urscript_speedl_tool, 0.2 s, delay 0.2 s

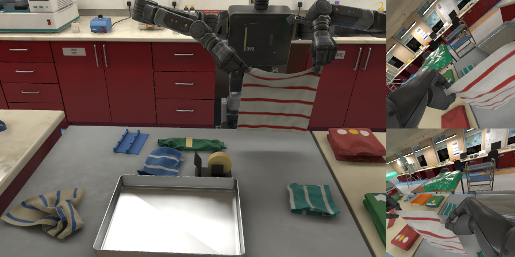R 187 405 1103, 78 61 -9, -4 -9 -100, 0, tips 14 39 125, 17 51 126, 6 45 63, -10 43 56, -22 42 51. L 432 408 1095, -1 98 -20, 5 20 98, 0, tips 16 -41 122, 17 -53 124, 7 -45 63, -10 -43 56, -22 -42 51. Base. Camera 1520, 0 51 86, 100 0 0

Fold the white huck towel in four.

speedl(in_tool([-0.058, -0.010, 0.039, 0.04, 0.00, -0.03]), a=5) # right
rq_move(255) # right
set_thumb([0.000, 0.000, 0.000]) # right
set_index([0.000, 0.000, 0.000]) # right
set_middle([0.000, 0.000, 0.000]) # right
set_ring([0.000, 0.000, 0.000]) # right
set_little([0.000, 0.000, 0.000]) # right
speedl(in_tool([-0.004, 0.021, 0.066, -0.05, 0.01, -0.02]), a=5) # left
rq_move(255) # left
set_thumb([0.000, 0.000, 0.000]) # left
set_index([0.000, 0.000, 0.000]) # left
set_middle([0.000, 0.000, 0.000]) # left
set_ring([0.000, 0.000, 0.000]) # left
set_little([0.000, 0.000, 0.000]) # left
set_base([0.000, 0.000, 0.00])
